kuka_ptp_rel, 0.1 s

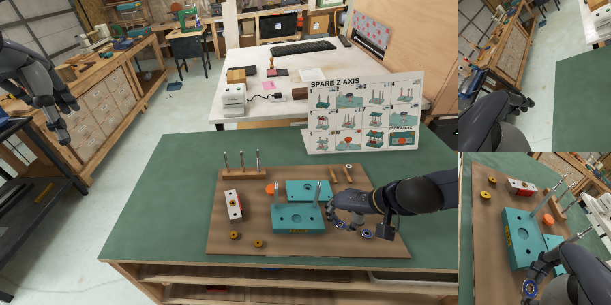R joints 16 68 -66 118 8 -38 61, 376 -263 69, 0 0 -100, 95 32 0, 24, tips 15 26 124, 24 64 125, 6 65 125, -10 41 58, -21 40 53. L joints 85 45 -56 102 62 -97 46, 583 221 497, 0 0 -100, -100 0 0, 96, tips 15 12 123, 21 -106 124, 4 -106 125, -13 -107 122, -28 -104 102. Torso joints 906. Base. Camera 188 97 646, 72 -26 -64, -44 -89 -13

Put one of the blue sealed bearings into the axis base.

R: PTP_REL {A1 0.79, A2 -4.49, A3 0.48, A4 0.05, A5 -0.58, A6 -5.87, A7 0.67}
R: GRIP(8.6)
R: SET_ring({ring_x 0.1, ring_y 0.5, ring_z -0.9})
